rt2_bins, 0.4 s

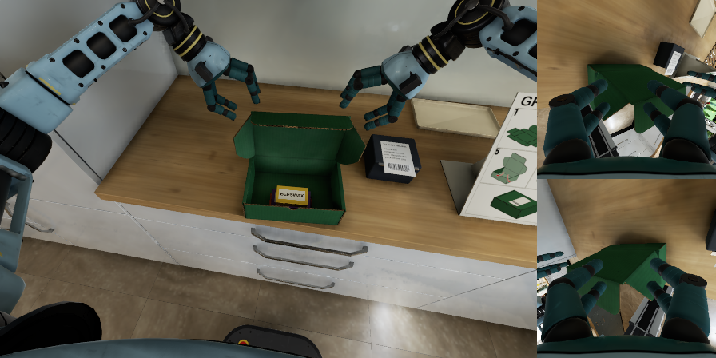R 583 -109 230, -2 57 -82, -9 -82 -57, 60, tips 18 -38 131, 19 38 131, -19 38 131, -19 -38 131. L 564 143 232, 6 -57 -82, 21 -79 57, 51, tips 18 35 131, 19 -32 131, -19 -33 131, -19 33 131. Base. Head 10 54. Camera 128 12 562, 58 10 -81, 17 -99 0

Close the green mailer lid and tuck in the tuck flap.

0 128 128 128 128 128 128 116 128 128 128 128 128 128 128 128 128 128 128 128 128 128 128 128 128 128 115 128 131 128 128 122 129 128 123 129 128 133 129 128 128 128 128 128
